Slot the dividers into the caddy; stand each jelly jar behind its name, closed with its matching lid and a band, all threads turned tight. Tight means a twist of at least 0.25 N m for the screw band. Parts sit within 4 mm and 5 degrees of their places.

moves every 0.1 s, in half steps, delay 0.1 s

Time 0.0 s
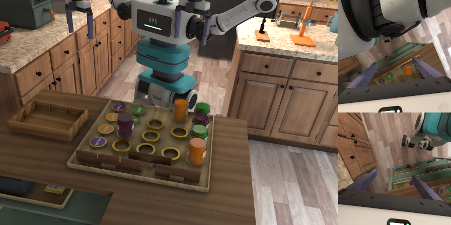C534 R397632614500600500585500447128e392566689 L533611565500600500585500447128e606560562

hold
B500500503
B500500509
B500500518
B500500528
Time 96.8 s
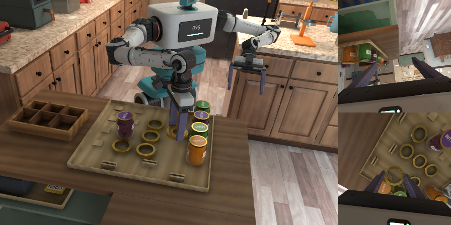C534 R521655451500600501456499590071e466604499 L596650527484547413598500482128e652620646

R535502494500416500500
R535500494498416500500
R533502494498414498500
R533502494500414498500
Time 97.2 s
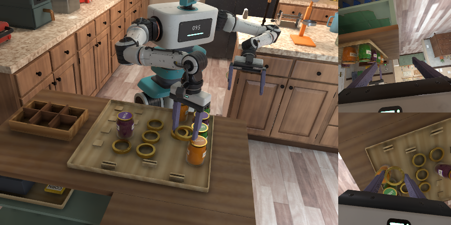C534 R529655450499600500410499544071e474602498 L596650527484547413598500482128e652620646

R535500494500416500500
R535500494500420500500
R532500494500426500500e533490504
R522500496500444498500
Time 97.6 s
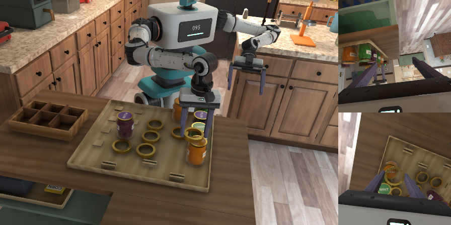C534 R537656449500600501402500482071e483601498 L596650527484547413598500482128e652620646

R514500498498464498500
hold
R502500500500496500500
R500500500
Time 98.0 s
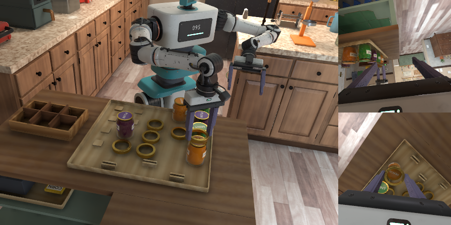C534 R539656448500600500408500460071e485601498 L596650527484547413598500481128e652620646

hold
hold
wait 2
R498500502
hold
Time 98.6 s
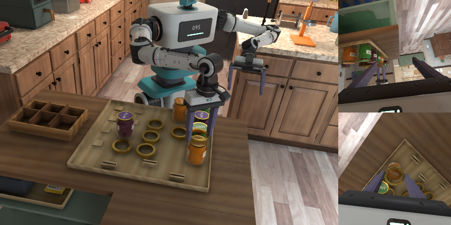C534 R539656448500600500408500460071e485601498 L596650527484547413598500482128e652620646

hold
hold
R502514498
R503526495
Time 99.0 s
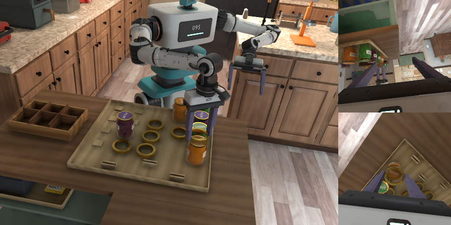C534 R539657448500600500408500460071e485602498 L596649527484547413598500482128e652620646

R504526497
R502518498500502500500
R498514498500518502500
R500504500500540500500
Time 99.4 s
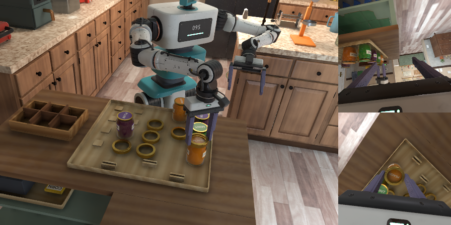C534 R539661448500600500406500466071e485604498 L596650527484547413598500482128e652620646

R500502502500570500500
R502502500500594500500
R502502500500604500500e500494500
R502502500498608500500
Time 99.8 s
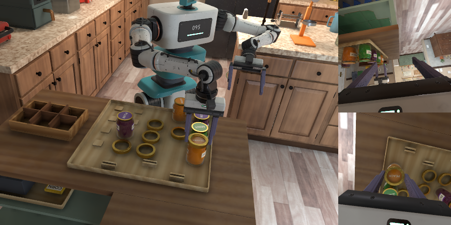C534 R540661448500600501405500530071e485604498 L596649527484547413598500482128e652620646

R500502498498608500500
R500502498500608500500
R500502498500610500500
R500502500500610502500
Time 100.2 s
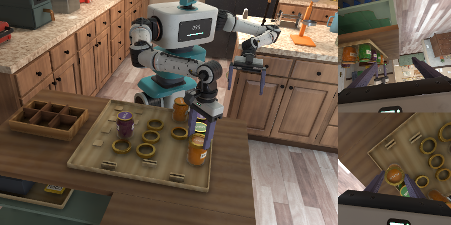C534 R540661448500600500459500591071e485605498 L596650527484547413598500482128e652620646

R500502500500608500500e504498497
R500502498500608500500
R498502498500608500500
R498502500500608502500
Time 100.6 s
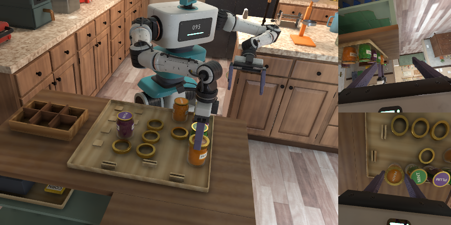C534 R540661448500600500540500592071e485605498 L596650527484547413598500481128e652619647

R498502500500610502500e502496502
R500502500500610500500
R500502500500608500500
R500502500500608500500
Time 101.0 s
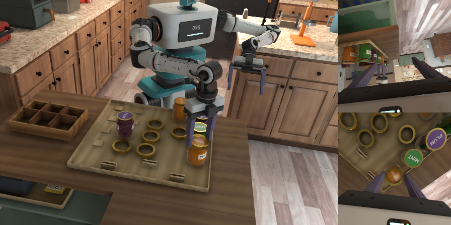C534 R540661448500600500595500531071e485605498 L596650527484547413598500482128e652620646

R498502500500608500500
R500502500500608500500e502498500
R500502500500610500500
R500502500500610500500
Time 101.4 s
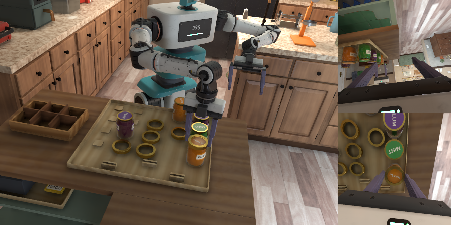C534 R540662448500600500586500450071e485605498 L596649527484547413598500481128e652620646

R500502500500608500500
R500502500500608500500
R500502500500604500500e500498500 Le500502500
R500502502500596500500
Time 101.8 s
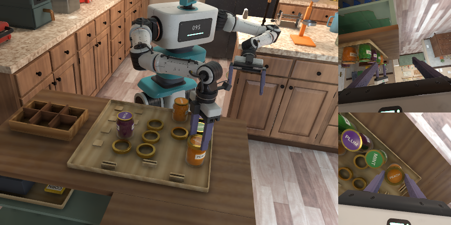C534 R540662448500600500522500402071e485606498 L596650527484547413598500482128e652620646

R500502500500572500500
R500502500500544500500
R500502500500522500500
hold
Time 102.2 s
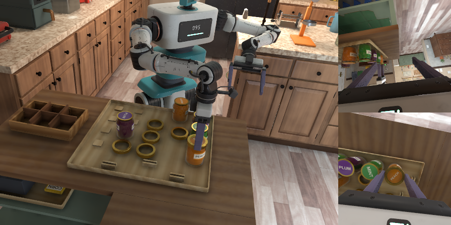C534 R540662448500600500483500401071e485606498 L596649527484547413598500482128e652620646

hold
R500482500
R500458500
R502420500
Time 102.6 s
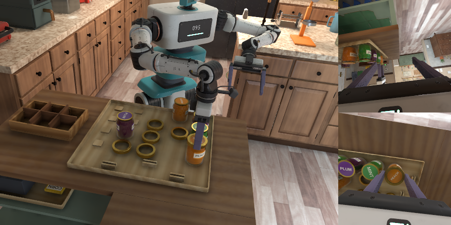C534 R539658448499600500483500401071e486605498 L596650527484547413598500482128e652620646

R503396504500496500500
R502394512500482498500
R500414524500466500500e497456507
R497448539500446500500e478476500
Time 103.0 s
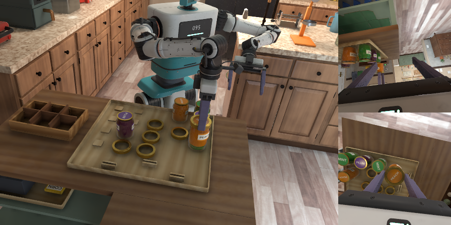C534 R540637450500600500497500400071e489594499 L596649527484547413598500481128e652620647

R499476551500430500500e459484499
R498492555500422500500e449480501
R498494557500420500500e454480502
R498498559502420500500e460486503
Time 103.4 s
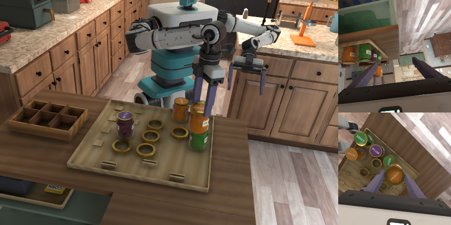C534 R539634462500600499552499415071e478591499 L596650527483547413598500481128e652620646

R498498559502418500500e468492502
R498498557502418502500e476492502
R500496557502420500500e478490504 L498500500500500500467
R500496559502420500500e478492504 L482500499500504500500
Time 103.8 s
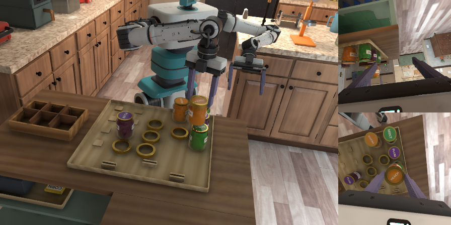C534 R539634475500600500593500462071e472589500 L596650527483547413598500481128e652620646

R498498557500420500500 L460500495500510500500
R498498557500420500500 L429500490500518500500
R498498557500420502500e489490504 L402502487500524500500
R500496557502420502500e489484506 L388502486500526500500
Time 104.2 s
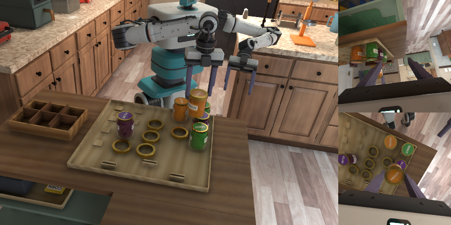C534 R539635488500600499597500524071e468588501 L581650525472547416595500469095e651622637

R498496557502420500500e492496501 L384502486500528500500
R498498557500420500500e492504499 L386502486500528500500
R498498555500422500500e498500500 L389502483500526500500
R499496553502426500500 L408502474500520500500
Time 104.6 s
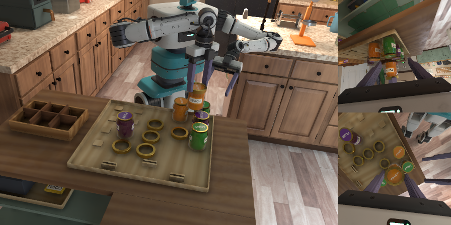C534 R539635501500600500565500576071e467588501 L555650522456547424587500450095e645624618

R501496549502432500500 L427502466500512500500
R498498537500450500500 L444504461500508500500e467500439
R498498523500468500500 L460504458e471498450
R500498510 L468502459e470504457
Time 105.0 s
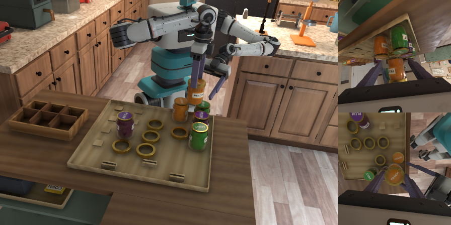C534 R539634509500600500530500595071e467589501 L542651513451547427583500444095e638624604

R501496504500496500500 L473504460e471502461
R500496500 L478502465
L483500473498500500500
L491500485
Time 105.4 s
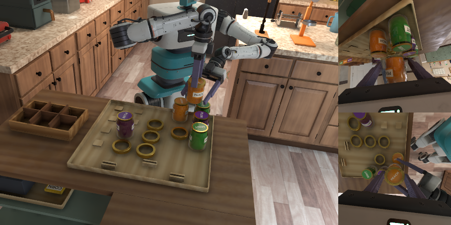C534 R539634509500600500528500596071e467589501 L537652505451547427583500444095e632624597

hold
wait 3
L500500500500500500468
hold
hold
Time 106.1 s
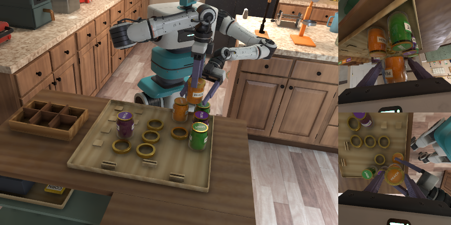C534 R539634509500600500528500596071e467589501 L537652505451547427583500444095e632625596

hold
hold
hold
hold
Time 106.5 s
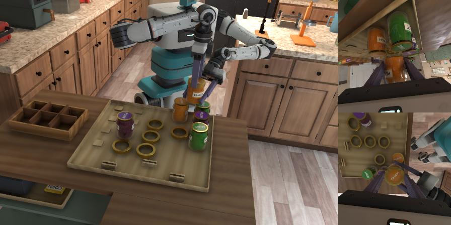C534 R539634509500600500528500596071e467589501 L537652505451547427583500444068e632625596

hold
R500498500500508500500
R500498500500522500500
R502496500500544500500
R500496500500568500500
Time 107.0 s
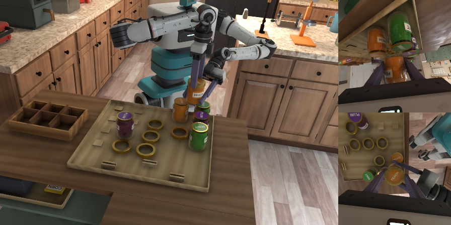C534 R539634509500600500545500589071e467588501 L537652505451547427583500444068e632624596

R500498500500584500500e495484505
R500498500500590500500
R500496500500592500500
R500496500498592500500
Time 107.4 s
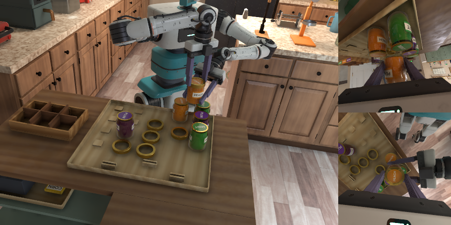C534 R539635509500600501591500541071e467586501 L536652505451547427583500444068e632624596

R500498498498588500500
R500498498500582500500e495486505
R500498498500572500500
R498496498498558500500
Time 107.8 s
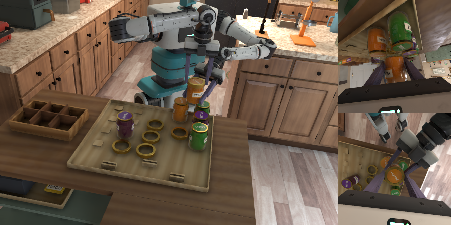C534 R539635509500600501598500480071e466583502 L536652505451547427583500444068e632624596

R498496498498542500500
R498496498498526500500
R498498498498514500500
hold
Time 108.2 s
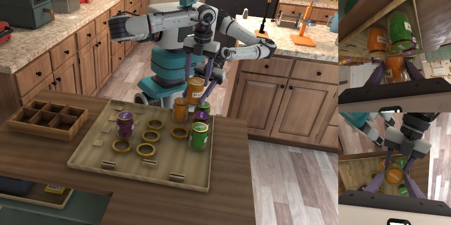C534 R539635509500600500591500458071e465583502 L536652505451547427583500444068e632624596

hold
L502500502500498502504
hold
R498496498498502500500
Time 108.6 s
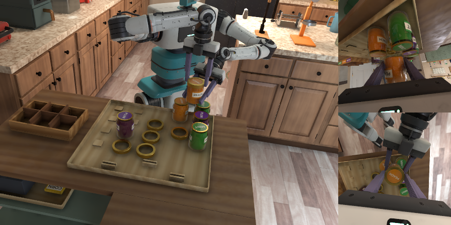C534 R539635509500600500591500458071e465583502 L536652505451547427583500444068e632625596

R500496498498516500500 L502500502500500500500
R500496498498532500500
R498496498498552500500
R498496498500568500500e497488505
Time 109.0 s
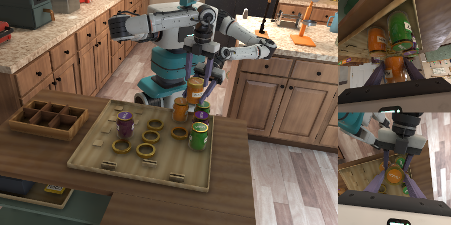C534 R539635509500600500578500437071e465582503 L536652505451547427583499444068e632624596

R498498498500566500500
R502496500498556500500
R500498500498542500500
R500498500500528500500
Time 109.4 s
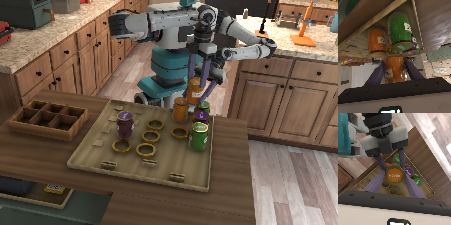C534 R539635509500600499547500412072e465580503 L536652505450547427582500443068e632624597

R500498500500514500500
hold
R500498502500504500490
hold
